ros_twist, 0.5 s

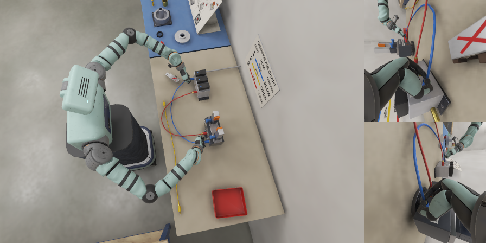R 628 -204 48, 62 0 -78, 0 100 0, 0, tips 15 31 91, 16 44 91, 6 38 53. L 626 250 47, 61 0 -79, 0 100 0, 0, tips 16 -31 91, 16 -44 91, 6 -38 53. Base. Camera 445 -431 1227, 6 31 -95, 98 -18 0

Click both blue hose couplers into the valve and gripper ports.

right_twist: {linear: {x: 0.000, y: 0.000, z: 0.012}, angular: {x: 0.00, y: 0.00, z: 0.00}}
right_gripper: {position: 0.016}
right_thumb: {thumb_x: -0.007, thumb_y: -0.051, thumb_z: 0.019}
right_index: {index_x: -0.010, index_y: 0.054, index_z: 0.020}
right_middle: {middle_x: -0.001, middle_y: -0.001, middle_z: 0.016}
left_twist: {linear: {x: 0.001, y: 0.000, z: 0.012}, angular: {x: 0.00, y: 0.00, z: 0.00}}
left_gripper: {position: 0.016}
left_thumb: {thumb_x: -0.005, thumb_y: 0.052, thumb_z: 0.020}
left_index: {index_x: -0.008, index_y: -0.056, index_z: 0.020}
left_middle: {middle_x: -0.002, middle_y: 0.002, middle_z: 0.017}
cmd_vel: {linear: {x: -0.001, y: 0.000}, angular: {z: 0.000}}
